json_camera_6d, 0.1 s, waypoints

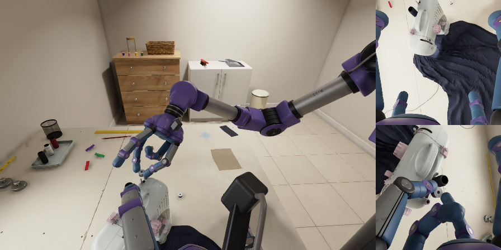R -131 131 535, -45 87 -22, -83 -31 46, 16, tips 0 -16 179, 109 0 179, 0 19 181, 26 0 113. L -25 186 215, -20 31 93, 88 -37 31, 195, tips 0 110 179, 110 0 179, 0 -110 179, -110 0 179. Camera 675, 1 -84 -54
{"right": {"position": [-0.131, 0.131, 0.535], "rotation": [-0.330, -0.391, -0.859, -0.831, -0.311, 0.461], "gripper": 0.016, "thumb": [0.000, -0.016, 0.179], "index": [0.109, 0.000, 0.179], "middle": [0.000, 0.019, 0.181], "ring": [0.026, 0.000, 0.113]}, "left": {"position": [-0.025, 0.186, 0.215], "rotation": [-0.438, -0.877, 0.198, 0.876, -0.368, 0.312], "gripper": 0.195, "thumb": [0.000, 0.110, 0.179], "index": [0.110, 0.000, 0.179], "middle": [0.000, -0.110, 0.179], "ring": [-0.110, 0.000, 0.179]}}

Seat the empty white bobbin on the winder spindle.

{"right": {"position": [-0.136, 0.142, 0.535], "rotation": [-0.322, -0.387, -0.864, -0.834, -0.317, 0.452], "gripper": 0.002, "thumb": [0.000, -0.014, 0.178], "index": [0.109, 0.000, 0.179], "middle": [0.000, 0.015, 0.179], "ring": [0.026, 0.000, 0.114]}, "left": {"position": [-0.025, 0.186, 0.215], "rotation": [-0.439, -0.877, 0.197, 0.876, -0.368, 0.312], "gripper": 0.195, "thumb": [0.000, 0.110, 0.179], "index": [0.110, 0.000, 0.179], "middle": [0.000, -0.110, 0.179], "ring": [-0.110, 0.000, 0.179]}}
